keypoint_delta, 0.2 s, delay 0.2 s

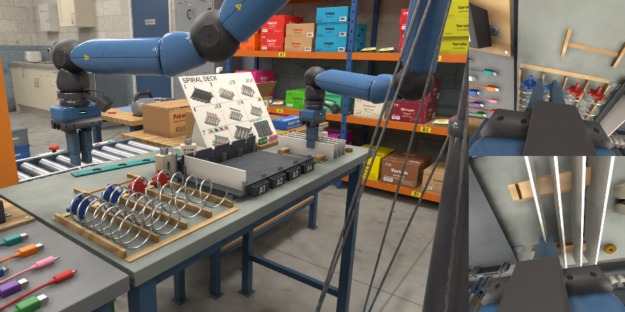R 268 321 1308, 0 100 0, 63 -1 78, 4. L -346 248 856, 0 100 0, 63 0 78, 17. Base. Camera 1219, 0 27 96, 100 -1 0

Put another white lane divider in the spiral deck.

R500495500502500504497500497 L500500500 B500500500
